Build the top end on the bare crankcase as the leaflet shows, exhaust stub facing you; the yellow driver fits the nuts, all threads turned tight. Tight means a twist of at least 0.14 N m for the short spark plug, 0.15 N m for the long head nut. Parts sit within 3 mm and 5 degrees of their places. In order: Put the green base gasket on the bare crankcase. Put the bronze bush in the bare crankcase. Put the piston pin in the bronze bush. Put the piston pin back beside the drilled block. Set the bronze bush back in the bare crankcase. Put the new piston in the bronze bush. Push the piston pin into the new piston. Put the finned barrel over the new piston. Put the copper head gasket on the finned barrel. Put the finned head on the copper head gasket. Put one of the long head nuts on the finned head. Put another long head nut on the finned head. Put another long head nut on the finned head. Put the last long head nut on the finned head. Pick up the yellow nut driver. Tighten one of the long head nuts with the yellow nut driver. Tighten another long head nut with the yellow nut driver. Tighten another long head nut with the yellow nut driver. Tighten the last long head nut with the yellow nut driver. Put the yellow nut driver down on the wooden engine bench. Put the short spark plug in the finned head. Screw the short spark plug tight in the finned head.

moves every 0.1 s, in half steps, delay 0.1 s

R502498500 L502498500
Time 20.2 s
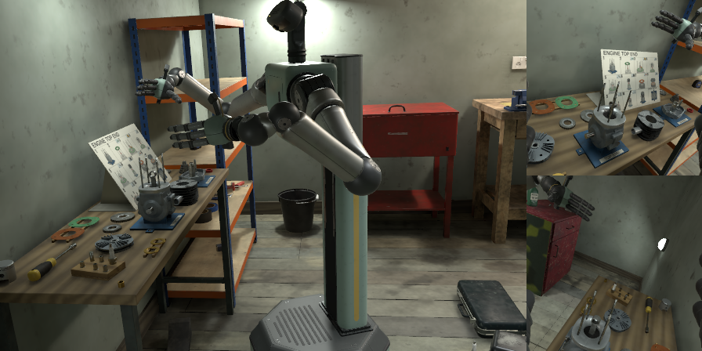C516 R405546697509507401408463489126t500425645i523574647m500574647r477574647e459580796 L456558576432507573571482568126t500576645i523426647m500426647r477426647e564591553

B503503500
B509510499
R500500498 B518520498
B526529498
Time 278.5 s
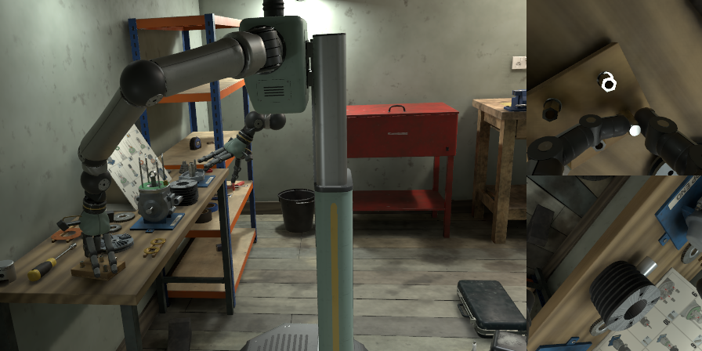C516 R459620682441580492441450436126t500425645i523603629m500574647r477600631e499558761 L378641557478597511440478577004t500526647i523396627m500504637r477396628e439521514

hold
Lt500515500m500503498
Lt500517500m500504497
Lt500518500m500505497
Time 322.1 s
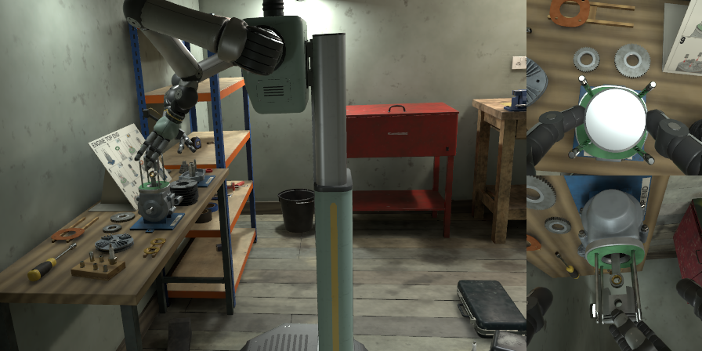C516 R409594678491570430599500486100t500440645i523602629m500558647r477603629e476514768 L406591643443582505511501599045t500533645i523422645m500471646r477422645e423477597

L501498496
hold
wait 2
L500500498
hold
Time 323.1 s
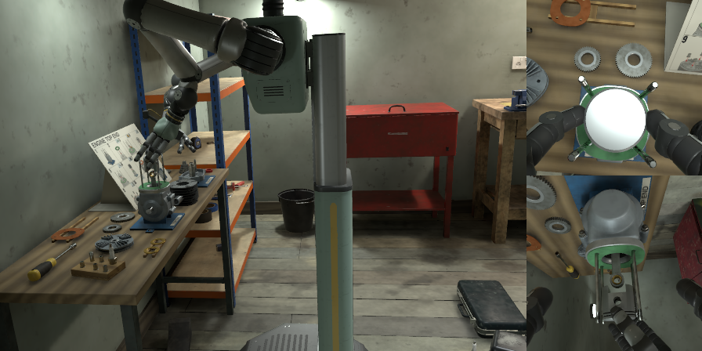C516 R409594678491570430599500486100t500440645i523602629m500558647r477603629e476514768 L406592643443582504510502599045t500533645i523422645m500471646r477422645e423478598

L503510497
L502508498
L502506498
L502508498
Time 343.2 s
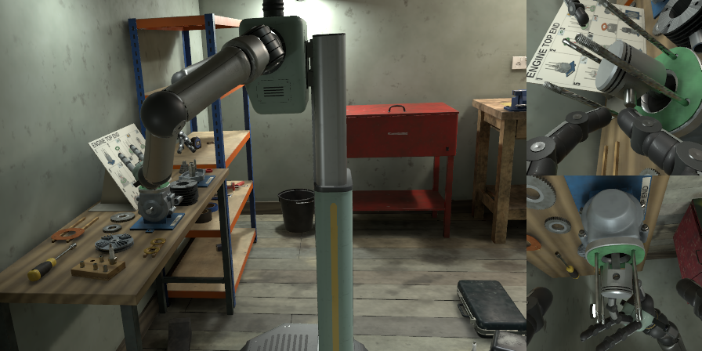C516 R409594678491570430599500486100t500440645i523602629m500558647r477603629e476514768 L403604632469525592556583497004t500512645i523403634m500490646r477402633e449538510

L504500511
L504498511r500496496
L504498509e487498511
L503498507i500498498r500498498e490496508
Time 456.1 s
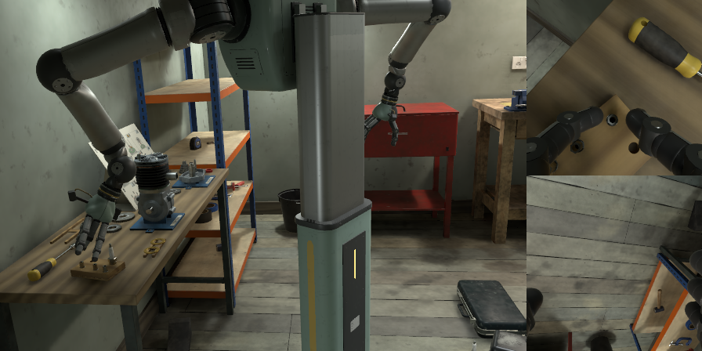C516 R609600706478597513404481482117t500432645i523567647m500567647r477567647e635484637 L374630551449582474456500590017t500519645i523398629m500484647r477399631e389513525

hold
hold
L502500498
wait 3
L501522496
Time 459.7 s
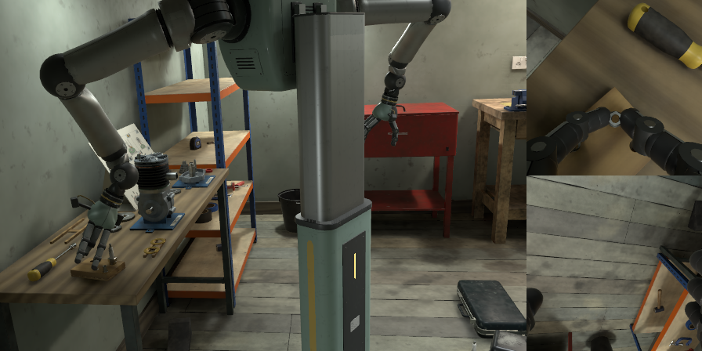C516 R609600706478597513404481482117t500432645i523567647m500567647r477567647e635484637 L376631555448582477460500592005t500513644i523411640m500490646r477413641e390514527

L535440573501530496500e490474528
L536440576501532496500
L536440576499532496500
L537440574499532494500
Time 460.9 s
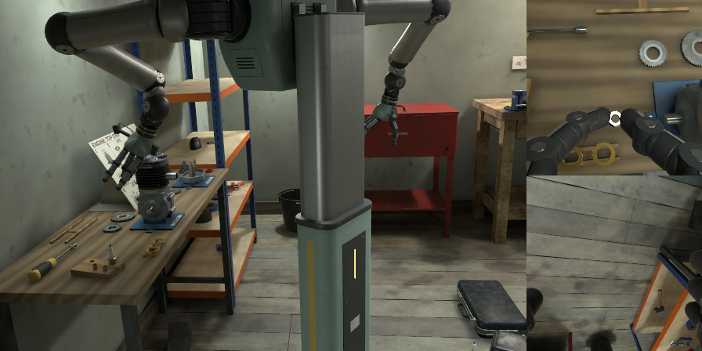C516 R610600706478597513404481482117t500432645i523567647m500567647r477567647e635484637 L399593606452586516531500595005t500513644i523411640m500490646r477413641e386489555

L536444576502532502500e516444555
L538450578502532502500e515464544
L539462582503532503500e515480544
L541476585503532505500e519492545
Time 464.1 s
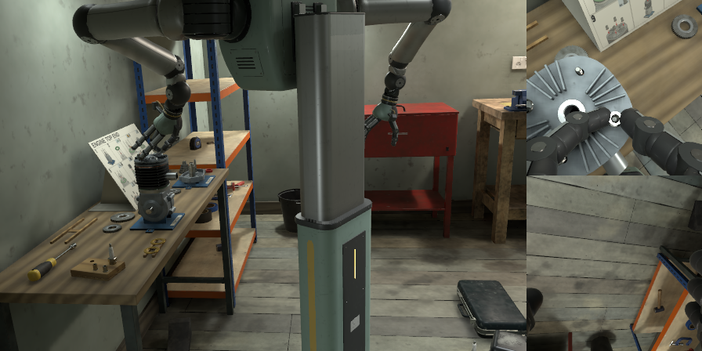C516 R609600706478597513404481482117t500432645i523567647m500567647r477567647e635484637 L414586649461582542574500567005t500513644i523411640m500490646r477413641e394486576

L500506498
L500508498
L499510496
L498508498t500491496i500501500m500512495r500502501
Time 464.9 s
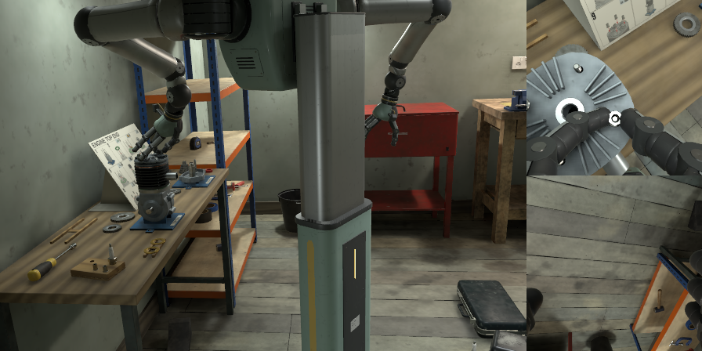C516 R610600706478597513404481482117t500432645i523567647m500567647r477567647e635484637 L414588649460582542574501568005t500513644i523412640m500490646r477409638e394488577

hold
Li500505503
Li500505502r500504503
Lt500495498i500502501m500507497r500502501
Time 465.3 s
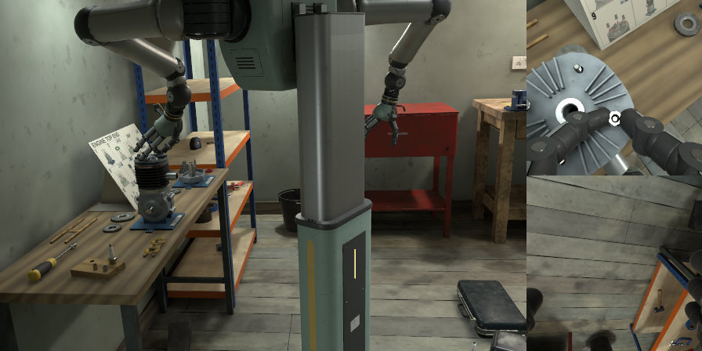C516 R609600706478597513404481482117t500432645i523567647m500567647r477567647e635484637 L414588649460582542574501568005t500513644i523419644m500490646r477409639e394487577

Lt500499500i500498499m500501500r500501500
Lt500501500m500499500r500499500
Lr500501500
Lt500501500r500499500
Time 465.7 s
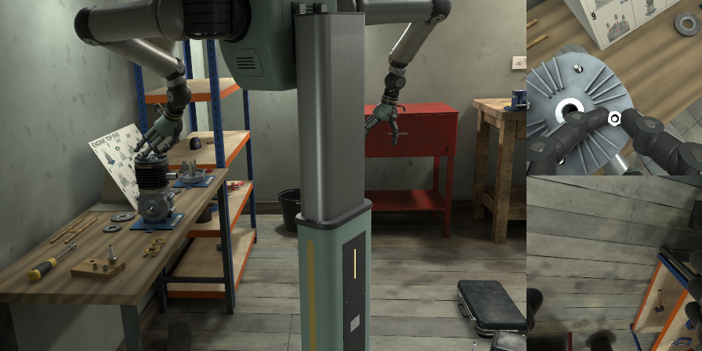C516 R610600706478597513404481482117t500432645i523567647m500567647r477567647e635484637 L414588649460582542574501568008t500514645i523418643m500488647r477408638e394487577

Lt500501500m500499500
Lt500505500m500496500r500501501
hold
Lt500503500
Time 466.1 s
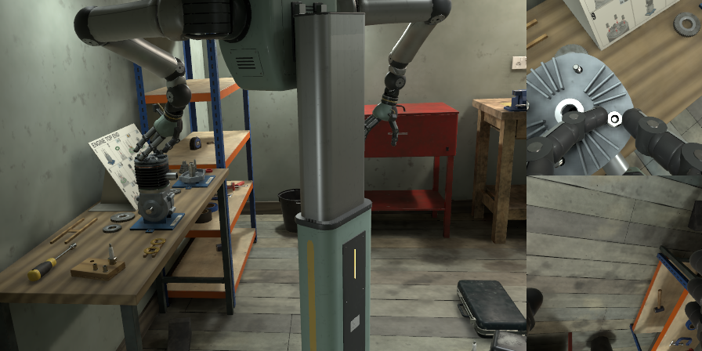C516 R609600706478597513404481482117t500432645i523567647m500567647r477567647e635484637 L414588649461582542574501568014t500517645i523418643m500486647r477408638e394488577

Lt500500499
L501494496t500499500r500502501
L501482496
L495472485500496498500t500499500
L488468461499490494500i500493496m500499500r500496497
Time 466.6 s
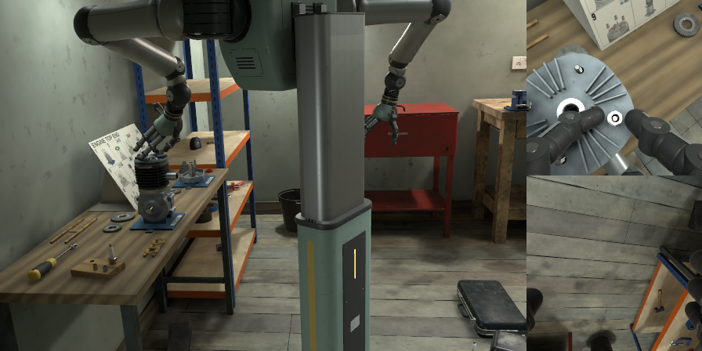C516 R609600706478597513404481482117t500432645i523567647m500567647r477567647e635484637 L414585649460582542574501568015t500518644i523418643m500484647r477410639e394485576

L480472432501482488500t500501500i500487492r500492494
L473484408499476485500i500487491r500490493
L470498395498472483500i500488491m500499500r500492494
L468512397498470483500i500491493r500495496
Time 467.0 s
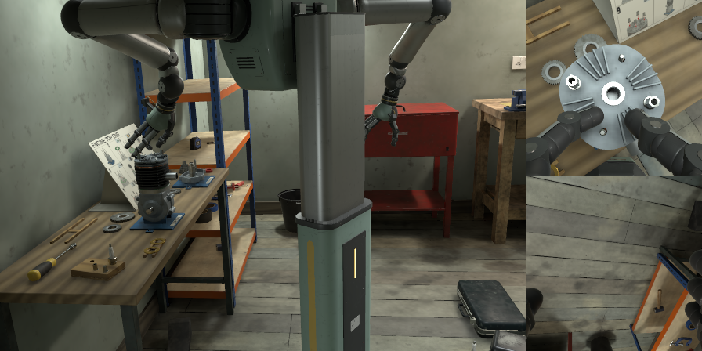C516 R609600706478597513404480482117t500432645i523567647m500567647r477567647e635484637 L410581633463586536563495578017t500518644i523406636m500484647r477402633e388483560

L469526399498468483500r500497498e479508418
L473540402497468485500i500496497e487518421
L472550406497470487500r500499499e491526420
L473556408497470487500e493528421
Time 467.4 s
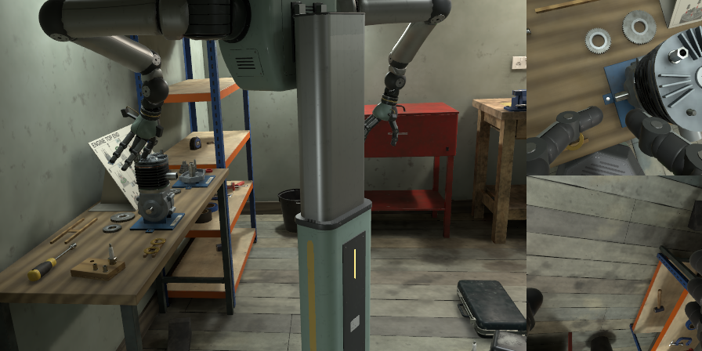C516 R609600706478597513404481482117t500432645i523567647m500567647r477567647e635484637 L404588612466590526542490590018t500518645i523398629m500483647r477398630e385487542

L471556408497468487500e499528420
L473558408496468489500e504530425
L473556410496470491500e505524430
L473558408496470491500
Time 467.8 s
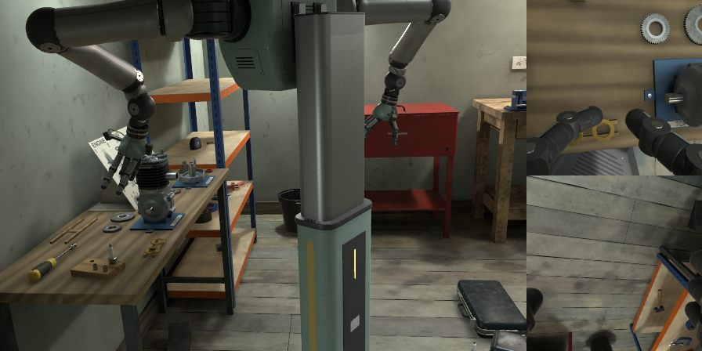C516 R609600706478597513404481482117t500432645i523567647m500567647r477567647e635484637 L398600592469594516518490598018t500518645i523397629m500483647r477398629e385492526

L475556410496468491500e516532428
L475556408496468491500e520532427
L473556410495468493500e519524441
L473556408495468493500e519516453
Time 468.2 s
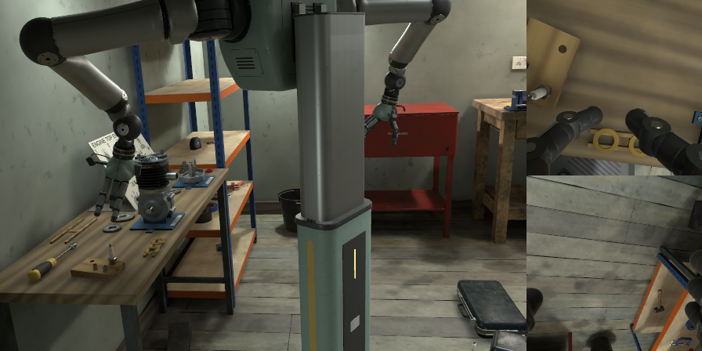C516 R609600706478597513404481482117t500432645i523567647m500567647r477567647e635484637 L392613572473596505494493600018t500518645i523397629m500483647r477398629e389499511

L475556410495468493500e515510460
L473556412495468493500e517516459
L477550419495470493500e519520461
L483538437497478495500
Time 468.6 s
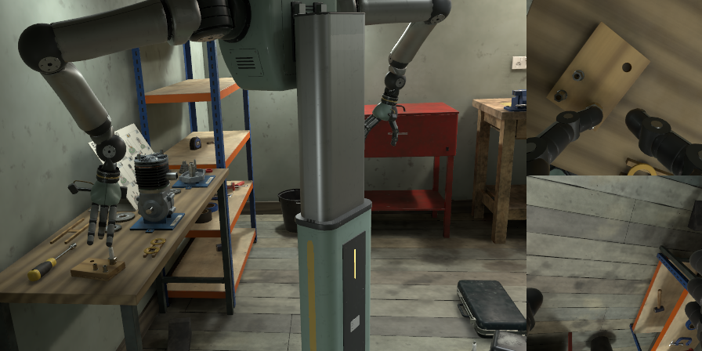C516 R609600706478597513404481482117t500432645i523567647m500567647r477567647e635484637 L387626553479598495470498595018t500518645i523397629m500483647r477398629e393502502

L489524459498486498500
L494512480
hold
hold
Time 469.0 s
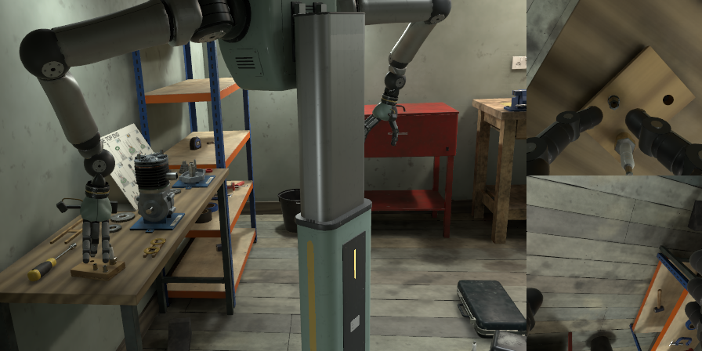C516 R609600706478597513404481482117t500432645i523567647m500567647r477567647e635484637 L384630546481598493461499592018t500518645i523397629m500483647r477398629e394503500

hold
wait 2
L502498500
hold
hold
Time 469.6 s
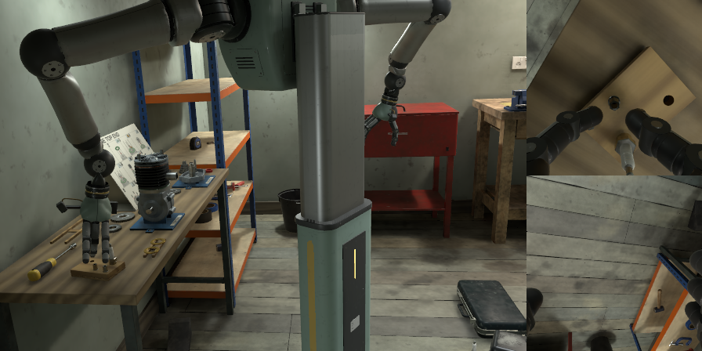C516 R609600706478597513404481482117t500432645i523567647m500567647r477567647e635484637 L385630546481598493461499592018t500518645i523397629m500483647r477398629e394503500

L500500500
hold
L500502498
L502522498
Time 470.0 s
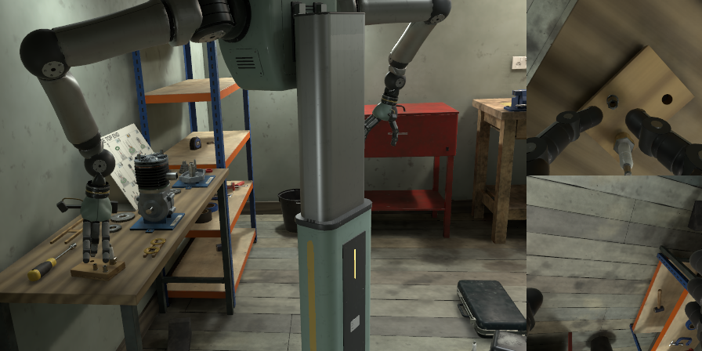C516 R609600706478597513404481482117t500432645i523567647m500567647r477567647e635484637 L385630546481598493461499592018t500518645i523397629m500483647r477398629e394503501

L502544498
L502552500
L500546500
L502526500
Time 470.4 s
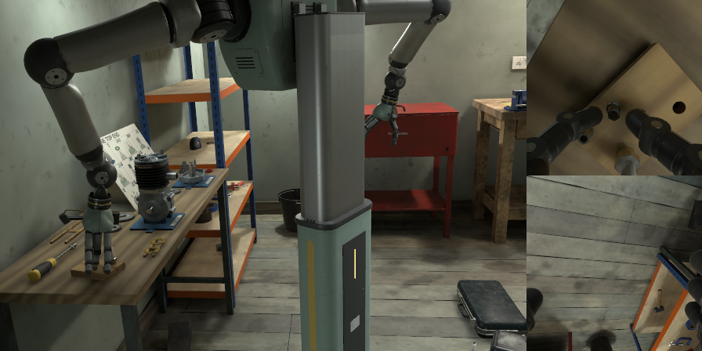C516 R609600706478597513404481482117t500432645i523567647m500567647r477567647e635484637 L385640546481598492461500592018t500518645i523397629m500483647r477398629e393509506

L502508498
hold
Lt500501501
Lt500500501m500501500
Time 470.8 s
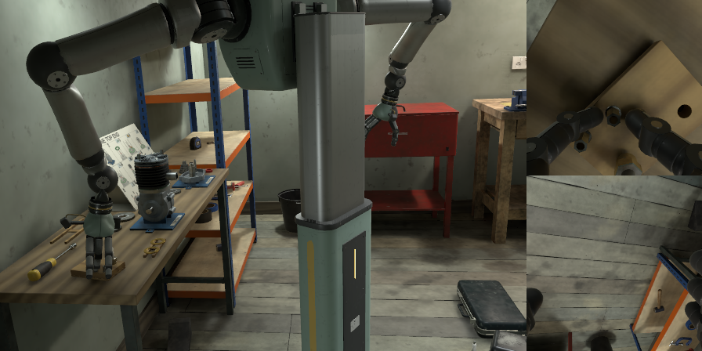C516 R610600706478597513404481482117t500432645i523567647m500567647r477567647e635484637 L385641546481598493461499592017t500518645i523397629m500484646r477398629e393509506

Lt500496500m500504500
L501500496
L501500494t500496500m500505500
Lt500496500m500505500
Lt500496500m500505500
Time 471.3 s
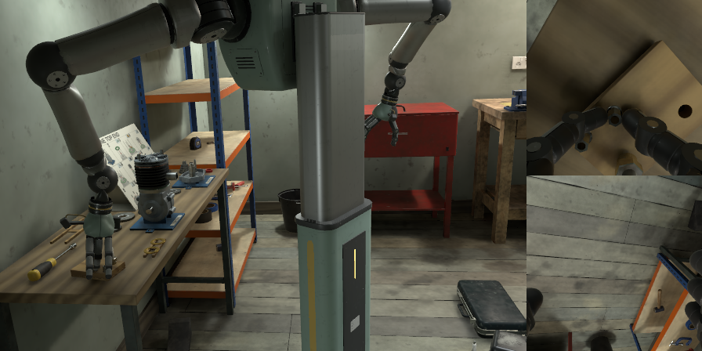C516 R609600706478597513404481482117t500432645i523567647m500567647r477567647e635484637 L385641546481598493461499592009t500515645i523397629m500488647r477398629e393509506

Lt500501500m500501500
Lt500497499i500501501m500505498r500501501
Lt500494497i500504503m500510495r500504504
Lt500491497i500507506m500513494r500506505
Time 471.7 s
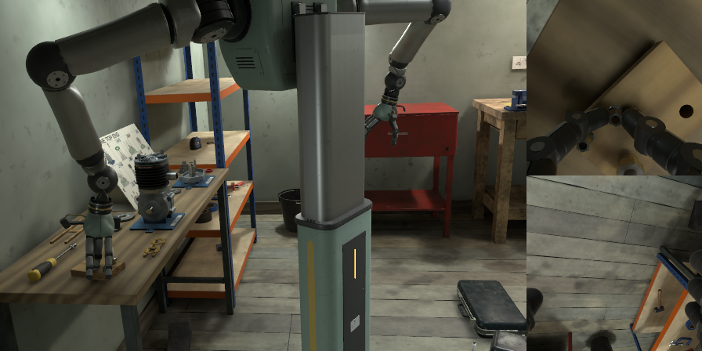C516 R609600706478597513404481482117t500432645i523567647m500567647r477567647e635484637 L385641546481598493461499592007t500514645i523399630m500490646r477398630e393509506

Li500506505r500507506
Lt500493497i500506505m500510496r500508506
Lt500496499i500506505m500506498r500505504
Lt500497499m500504498r500502502
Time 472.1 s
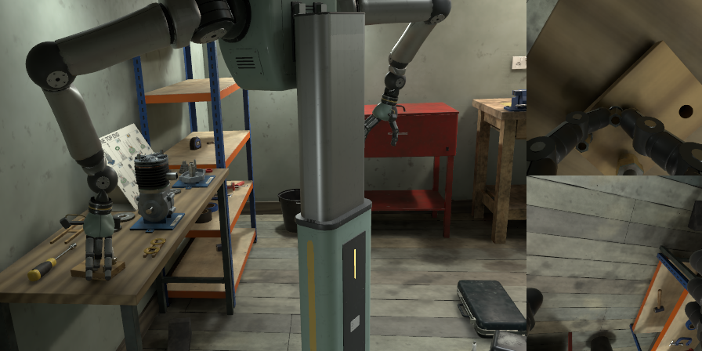C516 R609600706478597513404481482117t500432645i523567647m500567647r477567647e635484637 L385641546481598493461499592006t500513644i523406637m500490646r477408638e393509506

Li500501501m500505498
Lr500499499
Lr500498498
L500494498i500499499
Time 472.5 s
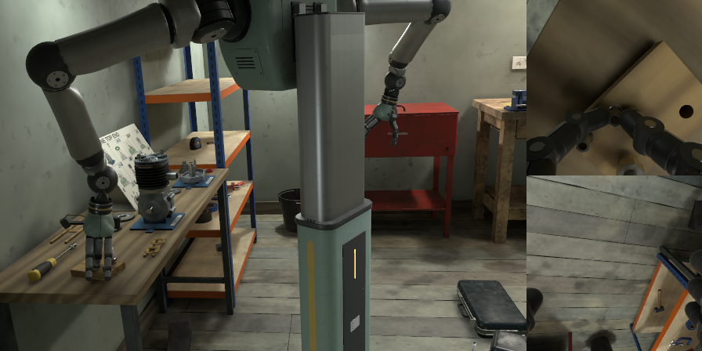C516 R609600706478597513404481482117t500432645i523567647m500567647r477567647e635484637 L385641546481598493461499592006t500513644i523407638m500490646r477410640e393509506

L500486498r500496497
L501466504
L503446515
L507434541500502500500
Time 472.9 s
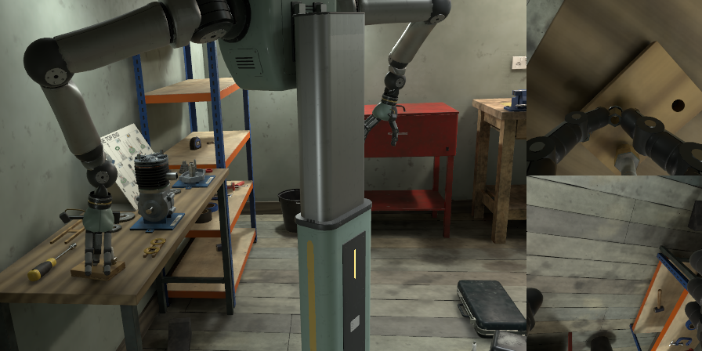C516 R609600706478597513404481482117t500432645i523567647m500567647r477567647e635484637 L385634548481598493461499592006t500514644i523410639m500490646r477410639e394506503

L511432568t500496498m500507497
L514430583500504500500t500495498i500498498m500508497r500498498e477480548
L515430587t500494498i500499499m500510496r500499499
L516430585498504500500i500500499m500511496r500499500
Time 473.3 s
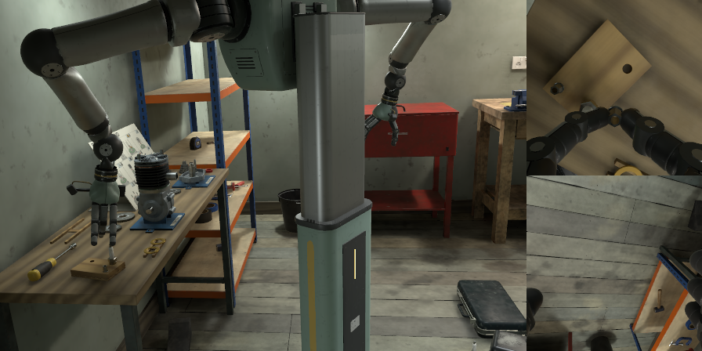C516 R609600706478597513404481482117t500432645i523567647m500567647r477567647e635484637 L388619564481598494464499593006t500513644i523411640m500490646r477412640e390502511

L514430585498504500500t500493497i500499499m500512495r500499499
L514430585500504500500t500492497i500498499m500513495r500499499
L516432584500504500500t500493498m500510496r500502501
L516432584500506500500t500496499m500506498r500504502e488464583
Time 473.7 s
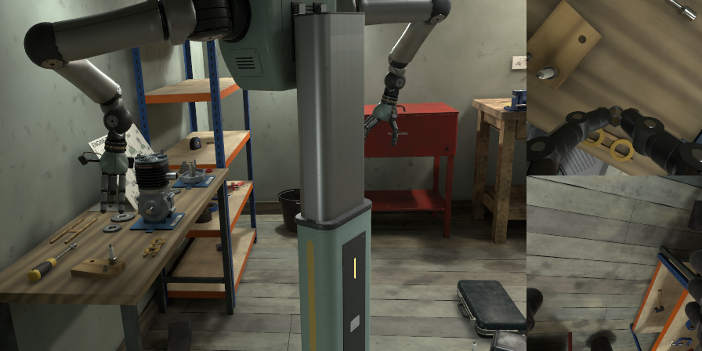C516 R609600706478597513404481482117t500432645i523567647m500567647r477567647e635484637 L391604583480598494467499594005t500513644i523413641m500490646r477411640e386498526

L516430584t500497499i500497498m500505498r500503502e490440592
L516430584500504500500i500496497r500501501e496420600
L516430584500504500500m500506497e507420598
L514430583500504500500i500496497m500506498r500498498e515428589
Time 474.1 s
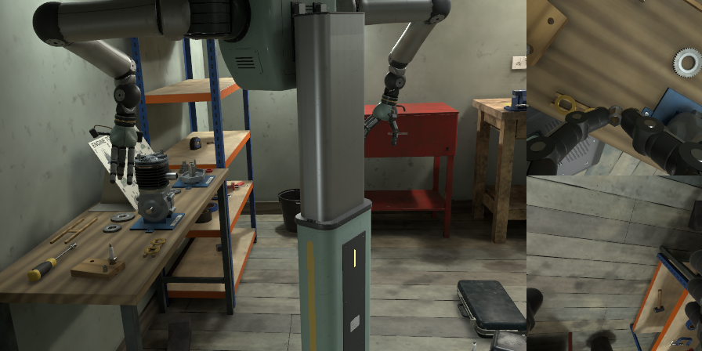C516 R609600706478597513404481482117t500432645i523567647m500567647r477567647e635484637 L394589602480598495470499595006t500513645i523411640m500490646r477413642e385482547

L515432581498504498500r500496497e521436580
L516436585500506498500e526446577
L516446592i500496497r500501500e535446584
L518466596500504500500e539468591
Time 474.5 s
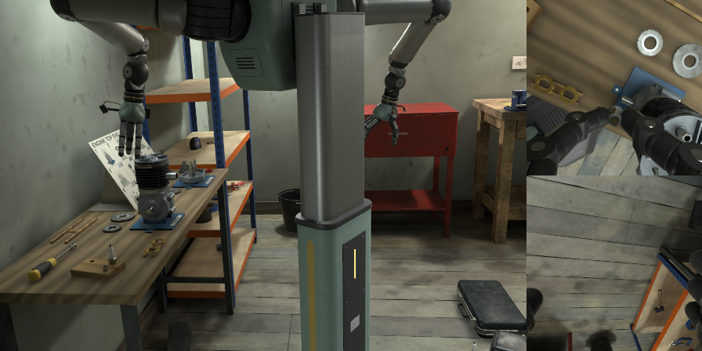C516 R609600706478597513404481482117t500432645i523567647m500567647r477567647e635484637 L397576621480598495473500596006t500514645i523410639m500490647r477411639e391469564

L518488602500506500500e541494591
L520514603500506500500e543518592
L518530596502504500500e546532588
L514530577502504500500t500496498m500507497
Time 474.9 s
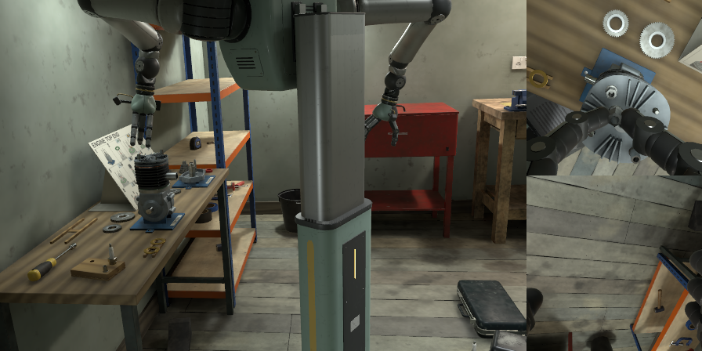C516 R610600706478597513404481482117t500432645i523567647m500567647r477567647e635484637 L400578644480598495477500597006t500514645i523410639m500490647r477414641e400472584

L510522556t500495498i500497498m500509496r500502501
L504510528502502500500t500496499i500499499m500507497r500504502
L501502504t500497499i500498498m500505498r500502501
Lr500499500
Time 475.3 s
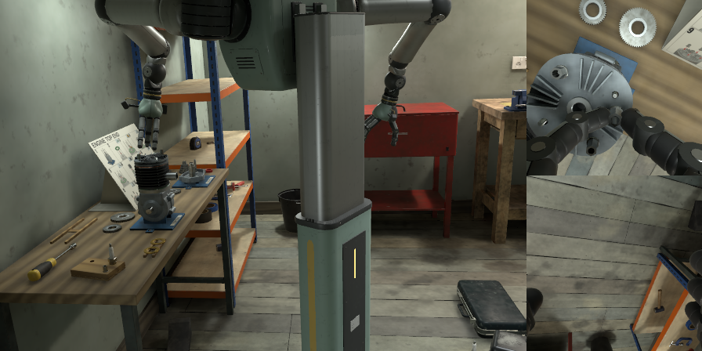C516 R610600706478597513404481482117t500432645i523567647m500567647r477567647e635484636 L402581652480598496478500598006t500514645i523409639m500490646r477416642e405475591

Li500501500
L500498498i500503502r500498499
Li500504503
L498504498
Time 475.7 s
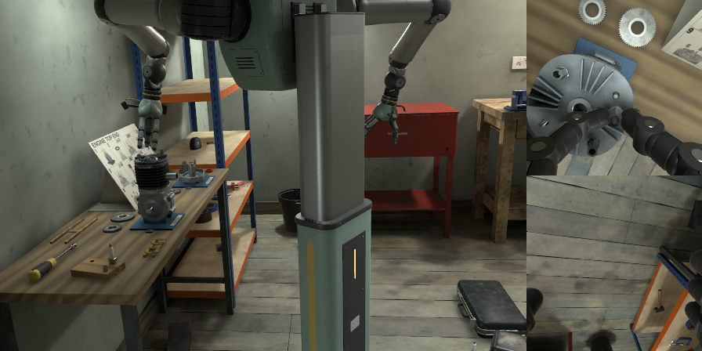C516 R610600706478597513404481482117t500432645i523567647m500567647r477567647e635484637 L402581652480598496479499598006t500514645i523411640m500490647r477414641e405475591

L491512496496500499500
L487520495494500499500i500499499r500499499
L491522496
L495516497498500500500
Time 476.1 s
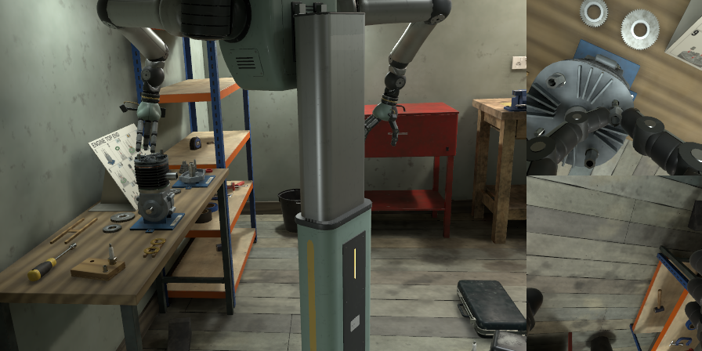C516 R609600706478597513404481482117t500432645i523567647m500567647r477567647e635484637 L400585652480598493478502598006t500514645i523412640m500490647r477413640e406478593

Li500501500
L501500496
hold
hold
hold
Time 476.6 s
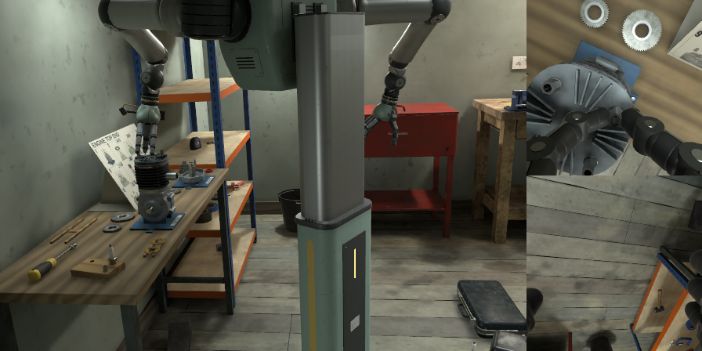C516 R610600706478597513404481482117t500432645i523567647m500567647r477567647e635484637 L399586652481598493479503598006t500514645i523413640m500490647r477413640e406479593

hold
L499498496
hold
L501498496
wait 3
L501500496
hold
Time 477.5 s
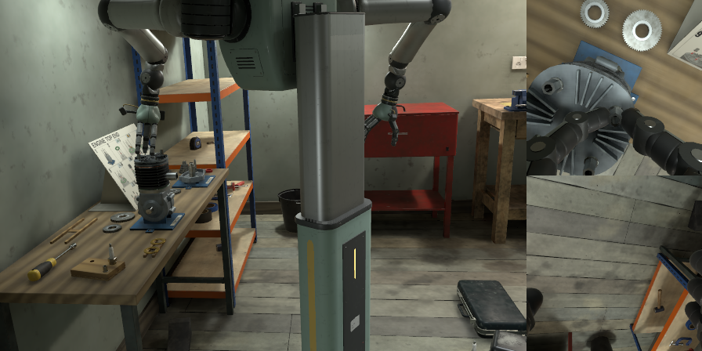C516 R610600706478597513404481482117t500432645i523567647m500567647r477567647e635484637 L399586652481598493479503598006t500514645i523413640m500490647r477413640e406479593

L501502496
L501506496
L501508496
L500506498
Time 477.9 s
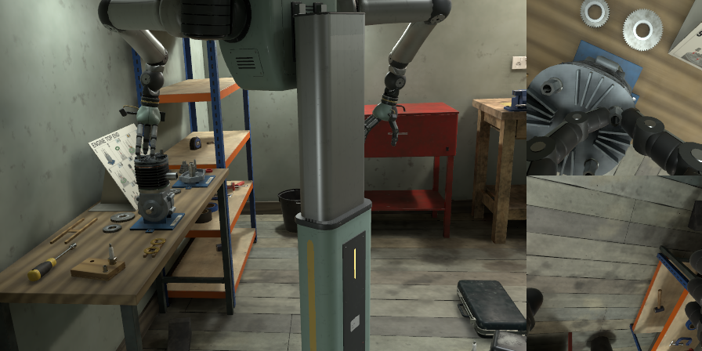C516 R609600706478597513404481482117t500432645i523567647m500567647r477567647e635484637 L400587652481598493479503598006t500514645i523413640m500490647r477413640e406480593

L500504498
L501504496
Lm500506498
Lt500495498i500501501m500507497r500502501
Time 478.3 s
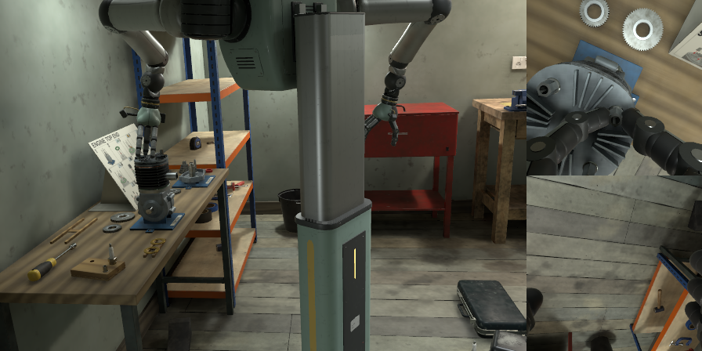C516 R610600706478597513404481482117t500432645i523567647m500567647r477567647e635484637 L400588652480598493479503598006t500514645i523413640m500490646r477413640e406480594

Lt500494498i500504502m500508497r500504502
Lt500493497i500506503m500510496r500504503
Lt500494498m500508497r500503502
Lt500498499i500499500m500503499r500499500
Lt500501500i500496498m500499500r500498498
Li500496498
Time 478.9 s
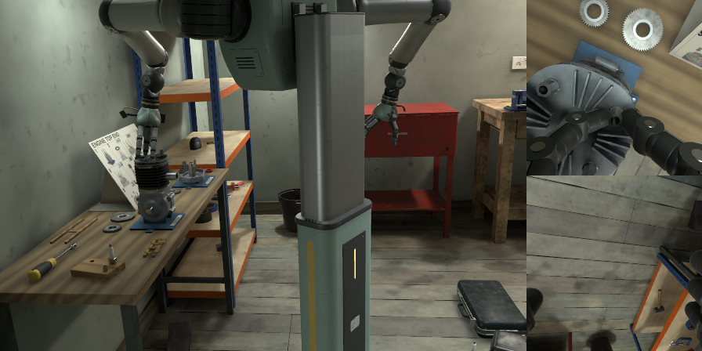C516 R609600706478597513404481482117t500432645i523567647m500567647r477567647e635484637 L400588652481598493479503598007t500514645i523416642m500489646r477416642e406480594

Lt500501500m500499500
Lt500501500m500499500
Lt500503500m500497500r500499500
Lt500505500m500495500
Lt500503500m500495500
Lt500501500m500495501
